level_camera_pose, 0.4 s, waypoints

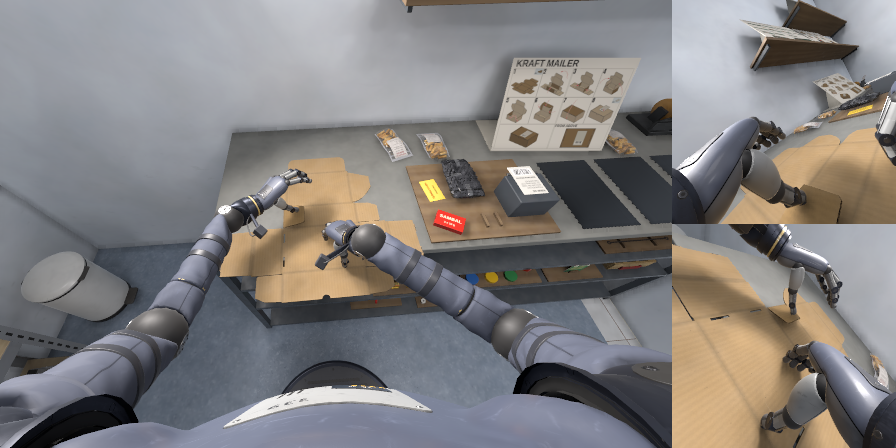R 0 663 360, -1 100 1, -50 -2 86, 84, tips 17 -3 124, 21 96 125, 4 96 125, -12 96 122, -28 97 106. L -106 613 521, 61 68 41, -40 71 -59, 83, tips 16 2 125, 21 -95 126, 4 -96 125, -12 -97 122, -27 -93 108. Base. Head -4 56. Camera 1500, 0 83 56, 100 0 0
R500666340499600501450498586084t500500500i500500500m500500500r500500500l500500500 L473653380561568541460571441083t500500500i500500500m500500500r500500500l500500500 B500500500 E500500

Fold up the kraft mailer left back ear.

R501668340500600500450500586096t497487497i500510499m501519500r500510500l500508496 L474641374559569541461570440084t499502500i500500499l499497499
